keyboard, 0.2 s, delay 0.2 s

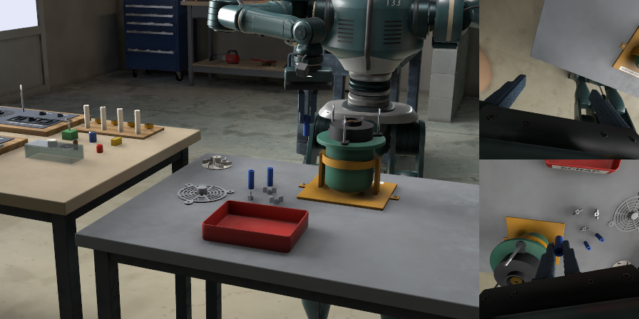R 164 382 1597, 0 100 1, -100 0 4, 14. L 684 289 1665, 0 100 0, -97 0 24, 110. Base. Camera 599, 0 29 96, 100 0 0

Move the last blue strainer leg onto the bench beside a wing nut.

R> a12 f39 s21 x14
